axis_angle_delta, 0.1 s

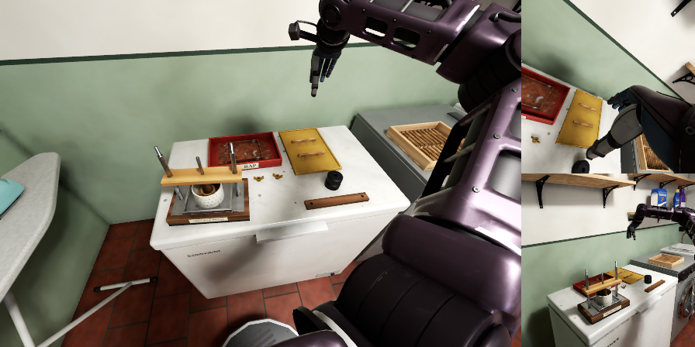R 503 -432 359, 0 1 -100, 76 -65 0, 78, tips 12 -6 105, 18 85 106, 3 85 106, -11 85 102, -23 82 89. Base. Head -30 46. Camera 120 -44 571, 59 -34 -73, -50 -86 0

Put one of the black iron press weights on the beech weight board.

position: -2.4 -2.7 -4.5; rotation: 0.04 0.01 -1.00 1.5; thumb: 0.0 0.0 0.1; middle: 0.0 0.0 0.0; ring: 0.0 0.0 0.0; little: 0.0 0.1 -0.1
base: 0.0 0.0 0.0
